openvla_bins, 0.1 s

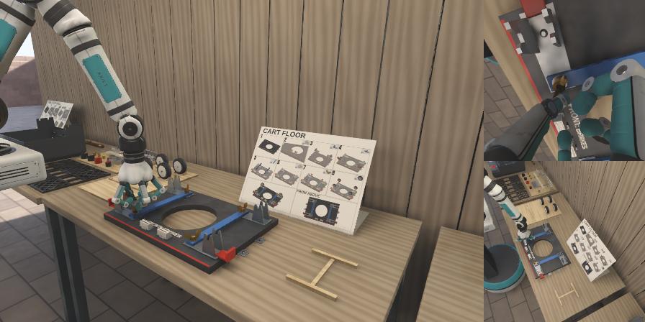R -321 142 948, -1 96 28, 96 9 -28, 20, tips 0 0 146, 26 -8 108, 16 22 109, -16 22 108, -26 -8 109. Base. Camera 464, 1 -96 -28

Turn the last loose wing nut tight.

121 128 128 128 128 128 34 128 128 128 128 128 128 128 128 128 128 128 128 128 128 128 128 128 128
